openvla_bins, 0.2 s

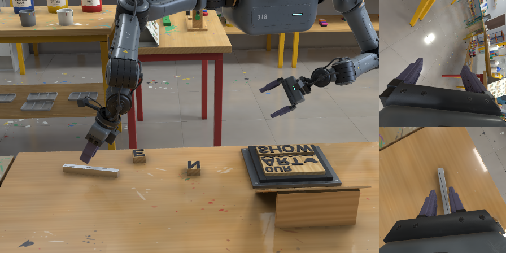R -293 81 1525, -48 75 45, 21 -40 89, 31. L 291 -89 1945, -86 42 28, -34 -89 29, 94. Base. Camera 760, -1 -91 -41

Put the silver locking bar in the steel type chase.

128 141 135 128 128 128 85 128 128 128 128 128 128 255 128 128 128
